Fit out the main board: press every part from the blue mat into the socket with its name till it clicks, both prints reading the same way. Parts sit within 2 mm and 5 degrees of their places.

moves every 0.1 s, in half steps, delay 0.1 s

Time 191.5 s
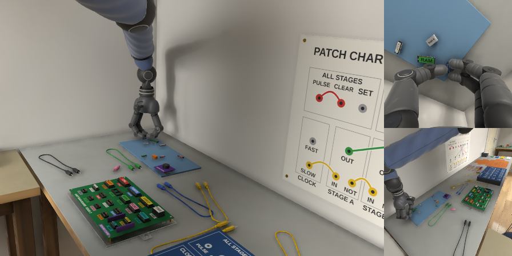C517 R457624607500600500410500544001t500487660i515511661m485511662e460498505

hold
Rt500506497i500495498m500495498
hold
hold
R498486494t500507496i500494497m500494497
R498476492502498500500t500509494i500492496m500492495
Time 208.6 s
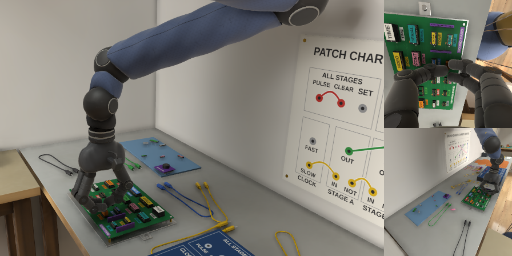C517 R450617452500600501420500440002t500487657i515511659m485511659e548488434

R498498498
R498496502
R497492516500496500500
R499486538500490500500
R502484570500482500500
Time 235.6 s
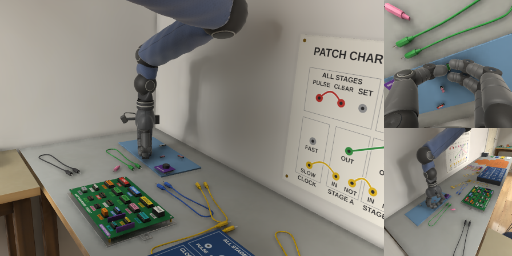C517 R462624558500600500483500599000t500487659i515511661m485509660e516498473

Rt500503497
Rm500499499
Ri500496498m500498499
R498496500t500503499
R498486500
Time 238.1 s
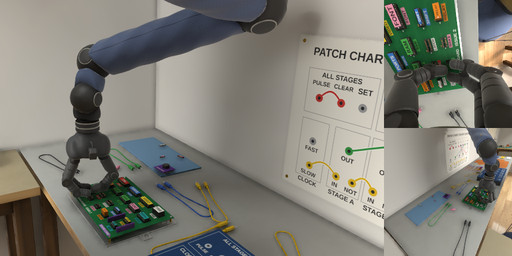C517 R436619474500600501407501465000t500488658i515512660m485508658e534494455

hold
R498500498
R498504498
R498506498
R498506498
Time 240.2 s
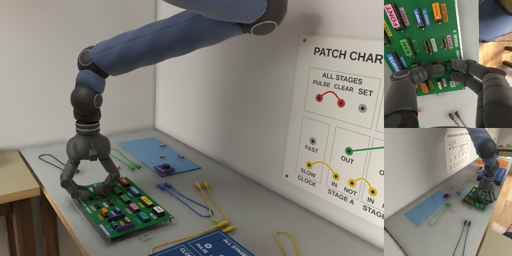C517 R436619474500600500406500465012t500482659i515517660m485517660e534494454

hold
R496498496t500504500i500495500m500496500
R494498492t500505500m500495500
R494498492t500505500i500495500m500495500
Rt500504500i500495500m500495500
R498502498t500504500i500495500m500495500
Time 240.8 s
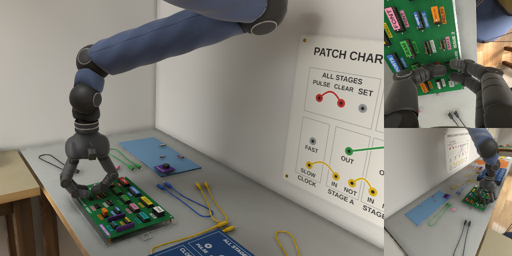C517 R436619473500600500406500465004t500486659i515512660m485513660e534494454

R498506500t500504500i500495500m500495500
R498510500t500500499i500499499m500499499
R498514498t500502499i500498499m500498499
R498520498t500503498i500496497m500497498
R498524498t500504499i500494497m500495498
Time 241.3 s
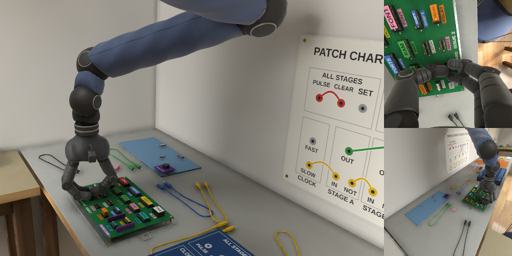C517 R436621473500600500406500465000t500491656i515508660m485508659e534495454

R496528498
R496530498m500496499
Rt500504502i500494498
R498526498500502502500
R498518498
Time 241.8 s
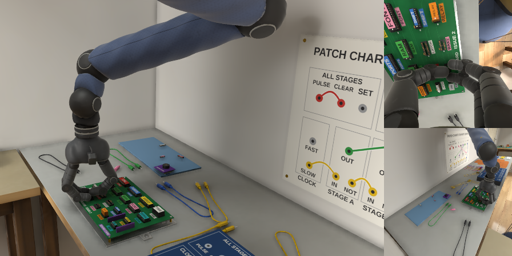C517 R436622473500600500407501465000t500491653i515509659m485507658e534496454

R498506496500500500500e500500498
R496496498
R496488498
R496484496t500499502i500498498m500500499
R498482496t500492502i500504499m500507500
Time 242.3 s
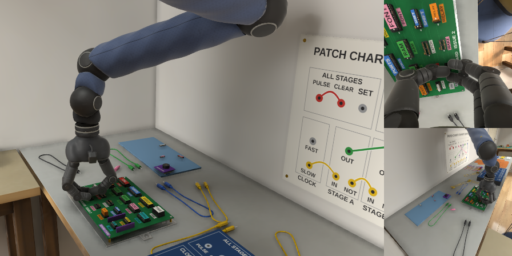C517 R436621473500600500406500465000t500493655i515508660m485506659e534495454

R498486498t500488503i500509500m500510501
Ri500510501m500510501
Rm500506501
hold
R500498502i500501500
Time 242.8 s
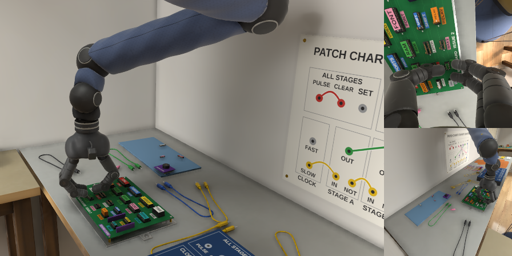C517 R436618473500600500406500465012t500482659i515516660m485516660e534494454

R508490514500498500500
R521484533500494500500i500499500
R540480561500488500500
R557480586500484500500e521462481
R567484598500482500500e514462486
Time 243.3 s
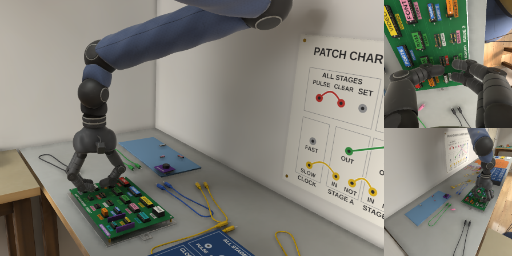C517 R441616480500600500408500460013t500481659i515517660m485517660e537490452

R569488602500482500500
R568490604502482500500
R570494604502482498500
R570496604502482498500e494486512
R568500604502480498500e489482520
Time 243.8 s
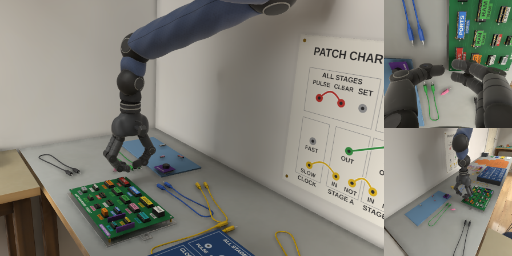C517 R460614508499600499416499445013t500481659i515517660m485517660e539483450

R568504604502480498500
R568506604502482498500
R570508604502482498500
R571512602502482498500e467502543
R567516600502482498500e460504549
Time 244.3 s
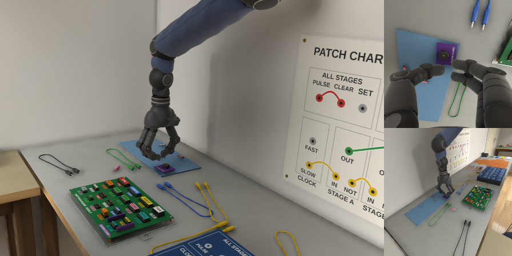C517 R479616537500600499427499431013t500481659i515517660m485517660e534481458

R561518594502482498500e456510551
R546520570502486498500
R530516545504492498500
R513510518
hold
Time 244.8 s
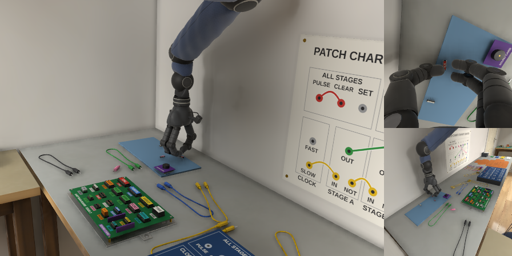C517 R494621559499600499438499422013t500481659i515516660m485517660e525482468

hold
hold
R496502498500498500500
R496508498
R498510498
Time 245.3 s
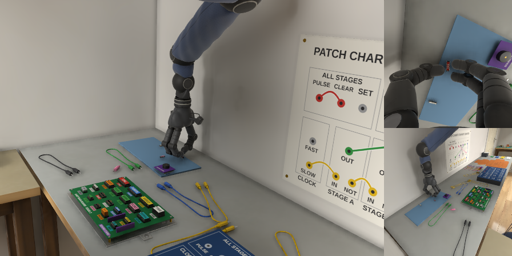C517 R494622560500600500438500421013t500481659i515516660m485517660e524483469

R498508498
hold
hold
Rt500504500i500496500m500496500
Rt500505500i500495500m500495500
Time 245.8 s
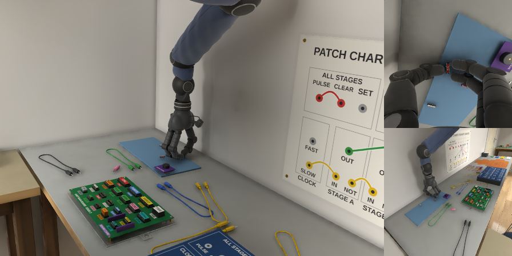C517 R494624560500600500438500421013t500481659i515516660m485517660e524484469

R498498498t500505500i500495500m500495500
Rt500504500i500495500m500495500
Rt500504500i500495500m500495500
Rt500501500i500499500m500495500
Rt500501499i500499499m500499499
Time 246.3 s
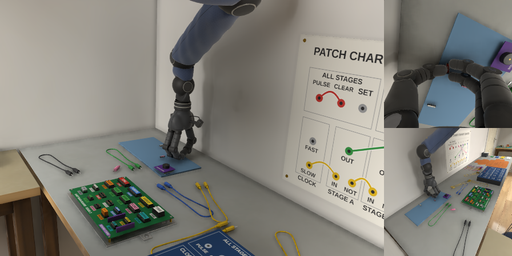C517 R494624560500600500438500421002t500487659i515511661m485511661e524484469

Rt500502497i500498498m500498498
hold
Rt500504497i500496498m500497498
Rt500505498
hold
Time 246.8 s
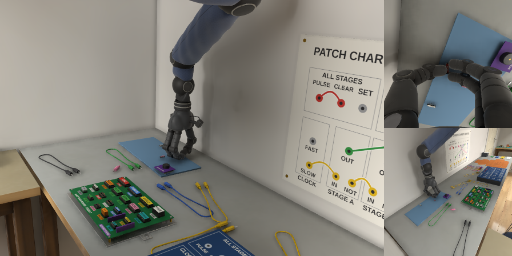C517 R494624560500600500438500421002t500486658i515510660m485510660e524484469

Rt500506497i500495498m500496498
R498496498m500495498
R498486498
R496476496t500507496i500494497m500494497
R487472484
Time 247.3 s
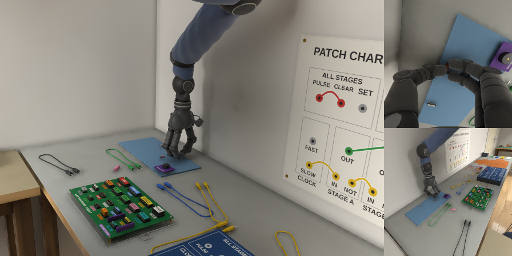C517 R494623559500600500438500421001t500487659i515510660m485510661e524484469

R477474467500502498500t500508496i500493497
R460474441500506498500t500508495m500493496
R445474418500508500500e531490465
R439478404500510502500t500509495i500492496e533492461
R435482400498510502500
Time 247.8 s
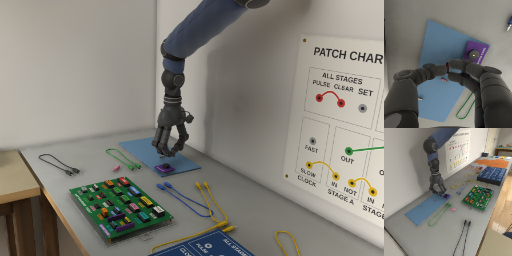C517 R485616545501600501435501424001t500487659i515510661m485510661e531480462

R433486398498510500500t500510494i500491495m500492495
R433488400498510500500
R433492398498510502500e519504473
R433494398498510502500
R433498398498510502500
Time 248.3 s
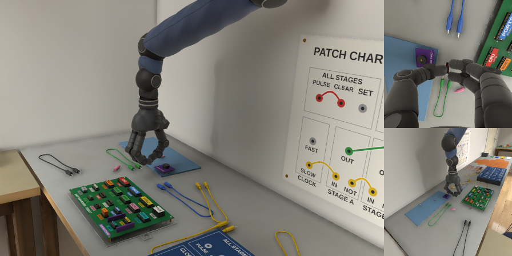C517 R468614518501600501428501431001t500487659i515510661m485510661e538480452

R435502398498510502500
R435504398498510500500e504518490
R433506400498510500500e498520498
R435512404498510500500e496524502
R441514410498508500500e494528504
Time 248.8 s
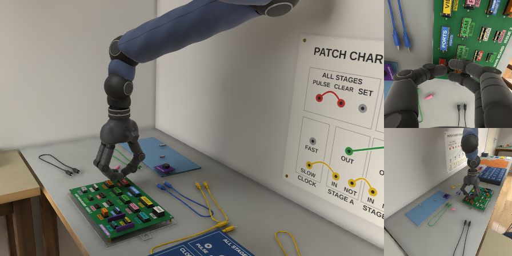C517 R451615491501600501422501438001t500487659i515510661m485510661e540484449

R454516428498506500500e498528500
R470516453500504502500e496520498
R485508477e500510494
hold
R498496498498500500500
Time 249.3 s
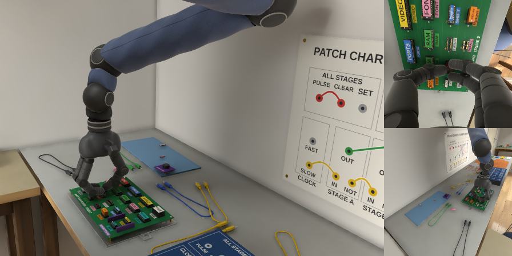C517 R443619477500600501419501441001t500487659i515510661m485510661e538490450

hold
hold
R498502500
R498504500
R498506498
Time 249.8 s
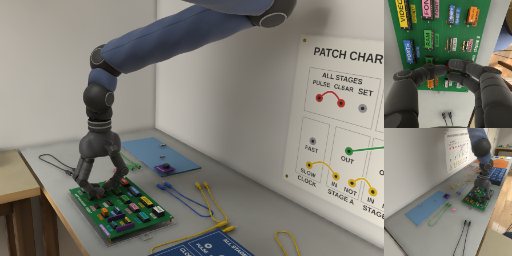C517 R443619477500600500419500441001t500487659i515510661m485510661e538490451

R498506498
R498510500
R498512500
R498518498
R498524498
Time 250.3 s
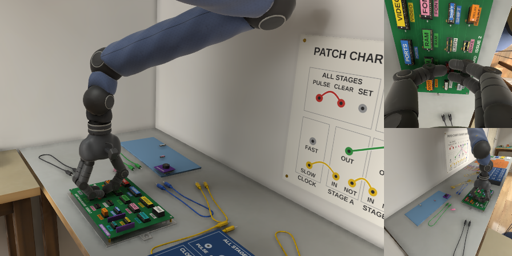C517 R443621477500600500419500441001t500487658i515511660m485511660e537491451

R498530498
R498534498
hold
hold
R498522498
R498510498t500508498i500493499m500493499
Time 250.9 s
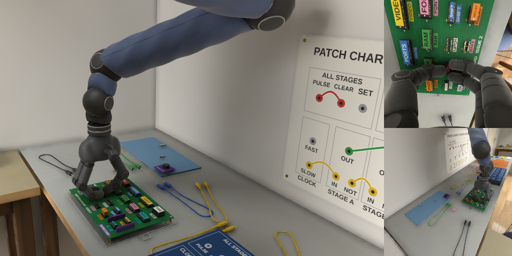C517 R443622477501600501419501441002t500486656i515511658m485511658e537492450

R498500498t500503499i500497499m500498499
R498492498t500499499i500500499m500500499
R498492498t500497499i500502499m500502499
Ri500503499m500503499
Rt500498500i500502500m500502500
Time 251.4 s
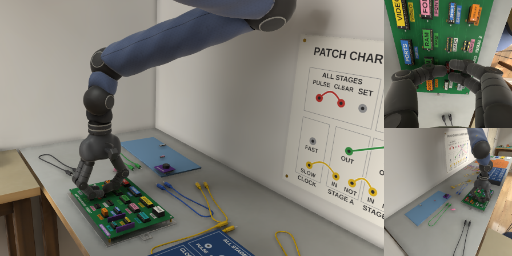C517 R443621478500600500419500441003t500486656i515511658m485511659e538492450

Rt500499501i500503501m500503501
Rt500499501i500503501m500503501
R498494500t500498502
R498488502i500502501m500502501
R505482516500494500500
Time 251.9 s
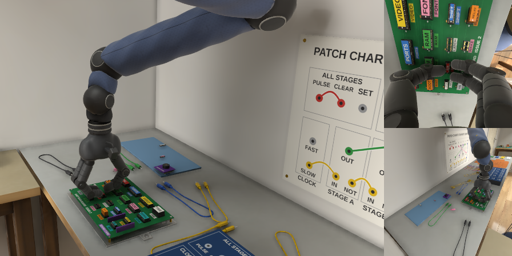C517 R443620477500600500419500441010t500483657i515515659m485515659e538491450

R513480534500484500500e506476498
R526478565500472500500e506466502
R537480591500462500500e502466506
R544482608500456500500
R546486612502454500500
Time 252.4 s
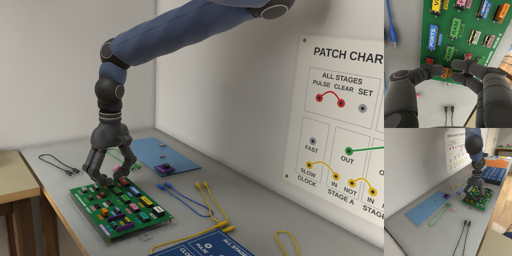C517 R449616491500600500432500427012t500482658i515516660m485516660e538485451

R546490612502452500500
R546494612502452498500e481482529
R546498612502454498500e473482539
R544504612502454498500e473486537
R546508610502454498500e469496539
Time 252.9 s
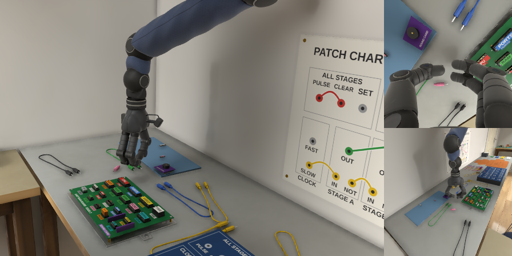C517 R461614522500600499470499405012t500482658i515516660m485516660e534479459

R546512610502454498500e462494545
R546516606502454500500
R541518599502456500500
R531520575502468498500
R518518547504480498500
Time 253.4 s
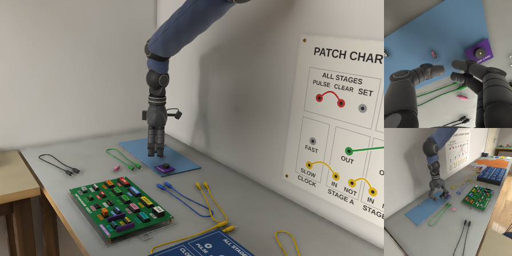C517 R474619551499600499512499401012t500482658i515516660m485516660e523478471

R507510520504490498500
R500502502502496498500
hold
hold
R498504498
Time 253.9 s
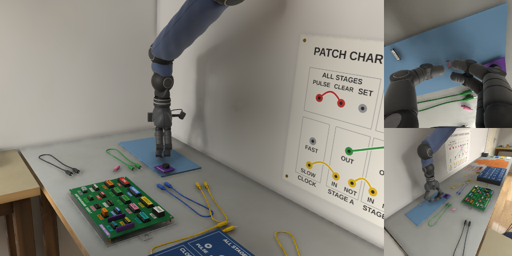C517 R477622558500600500522500402012t500482658i515516660m485516660e519479475

R498508498
R498510498
R498508500
R498504498
R498500498
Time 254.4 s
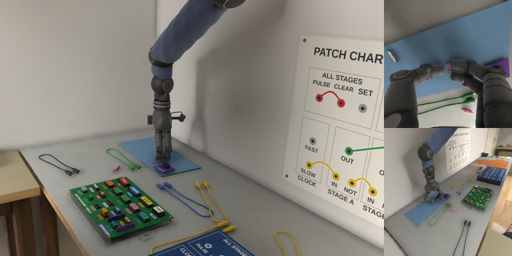C517 R477624558500600500522500402012t500482658i515516660m485516660e519480475

Rt500505500i500496500m500496500
hold
Rt500505500i500495500m500495500
Rt500504500i500495500m500495500
Rt500503500i500495500m500495500
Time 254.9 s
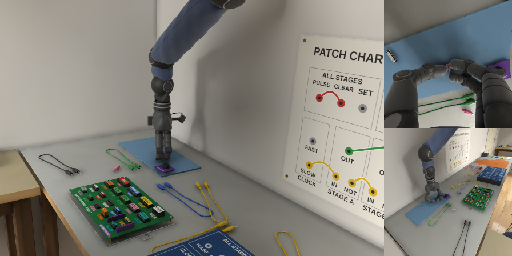C517 R477625558500600500522500402004t500486658i515513660m485513660e519481475

Rt500499500i500500501m500495500
Rt500500499i500499499m500500499
Rt500502498i500498498m500500499
Rt500505498i500496498m500499499
Rt500504498
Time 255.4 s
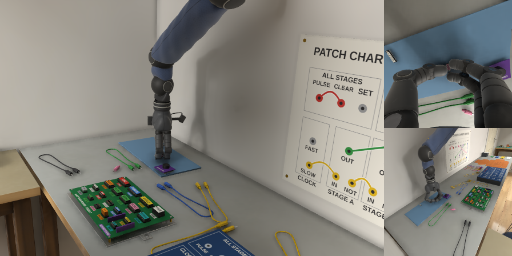C517 R477625558500600500522500402000t500487658i515511660m485508659e519481475

hold
hold
R498486498
R496476496500502500500
R491472482500508500500
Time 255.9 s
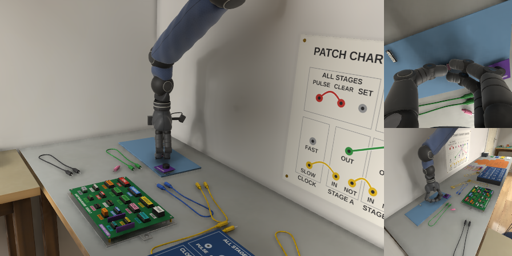C517 R477624558500600500522500402000t500488658i515511661m485507659e519480475

R485474459500516500500
R474476429500530500500e533494467
R463476405500542500500
R458478390500548500500
R456482384498550502500
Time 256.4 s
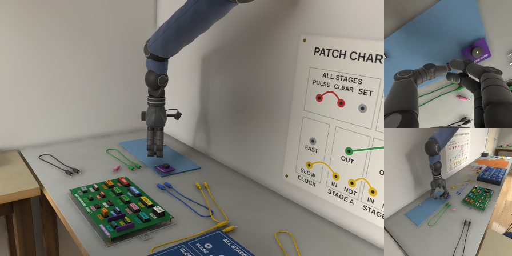C517 R472617544501600501500501400000t500488658i515512661m485507659e527477467

R456486384498550502500e538512451
R456488382498552500500e531510457
R456492384498552500500e527512461
R454496384498550502500
R456498382498550502500
